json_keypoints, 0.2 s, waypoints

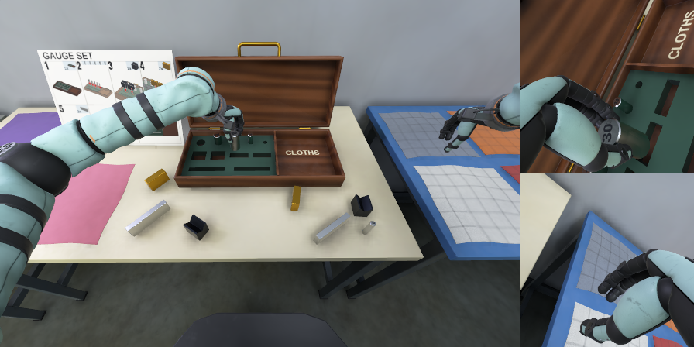R 518 -452 181, 1 0 -100, 94 -34 1, 32, tips 13 17 105, 18 62 105, 4 62 105. L 604 72 128, 0 0 -100, -89 46 0, 23, tips 13 -19 104, 18 -55 106, 3 -55 105. Base. Head 0 43. Camera 145 -2 517, 63 0 -77, 0 -100 0
{"right": {"points": [517.1, -452.2, 301.5, 493.3, -443.6, 181.3, 542.2, -461.3, 181.6], "thumb": [12.9, 17.0, 105.0], "index": [17.6, 61.6, 105.1], "middle": [3.7, 61.7, 105.3]}, "left": {"points": [604.3, 72.0, 248.0, 585.2, 81.9, 127.9, 623.4, 61.8, 128.0], "thumb": [12.6, -19.0, 104.4], "index": [18.3, -54.6, 105.6], "middle": [3.3, -54.9, 105.3]}, "base": [0.0, 0.0, 0.000], "head": [-0.001, 0.751]}

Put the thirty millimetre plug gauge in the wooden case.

{"right": {"points": [516.8, -452.2, 301.6, 492.9, -443.6, 181.4, 542.1, -461.4, 181.7], "thumb": [13.0, 16.8, 105.0], "index": [17.6, 61.5, 105.1], "middle": [3.8, 62.3, 105.3]}, "left": {"points": [626.8, 109.9, 248.4, 614.9, 116.0, 128.3, 640.5, 103.9, 128.5], "thumb": [13.7, -32.6, 100.9], "index": [17.5, -44.9, 102.7], "middle": [3.2, -50.1, 103.7]}, "base": [0.0, 0.1, 0.000]}
